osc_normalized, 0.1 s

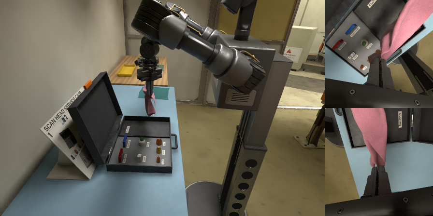R 496 -116 301, 0 0 -100, 97 23 0, 2. L 451 90 303, 0 0 -100, -76 -65 0, 3. Base. Camera 284 967 697, 10 -88 -47, -99 -13 3

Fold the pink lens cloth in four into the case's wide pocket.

[0.000, 0.000, 0.000, 0.000, 0.000, 0.000, 0.99, 0.000, 0.000, 0.000, 0.000, 0.000, 0.000, 0.92, 0.000, 0.000, 0.000]
